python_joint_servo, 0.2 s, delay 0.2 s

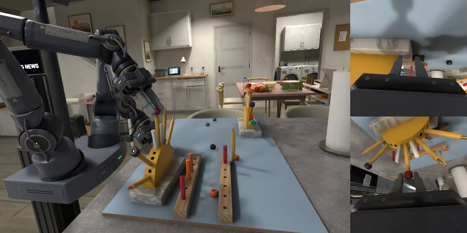R joints -24 1 2 112 -56 55 69, 457 -199 236, 61 -21 -77, 34 94 1, 26. L joints -60 44 -17 117 -109 25 133, 450 -87 55, 70 -21 -68, 26 96 -2, 30. Torso joints 527. Base. Camera 648 -762 361, -23 94 -25, 97 22 -7
right.servo_j([-0.423, 0.021, 0.039, 1.963, -0.980, 0.965, 1.202])
right.gripper.move(0.026)
left.servo_j([-1.045, 0.762, -0.293, 2.045, -1.908, 0.429, 2.314])
left.gripper.move(0.030)
torso.move(0.527)
base.move(0.000, 0.000, 0.000)

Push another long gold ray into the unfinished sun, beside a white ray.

right.servo_j([-0.428, 0.015, 0.046, 1.933, -0.956, 0.995, 1.172])
right.gripper.move(0.035)
left.servo_j([-1.044, 0.794, -0.303, 2.037, -1.873, 0.411, 2.279])
torso.move(0.526)
